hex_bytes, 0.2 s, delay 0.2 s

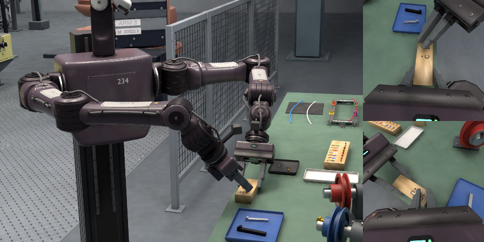R 158 628 1521, 63 75 21, 32 0 -95, 13. L 177 654 1594, -21 75 -62, -95 0 32, 44. Camera 1526, -1 28 96, 100 3 0

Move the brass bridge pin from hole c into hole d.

80D7FD7E9800800800CB2800800800800800800AF7
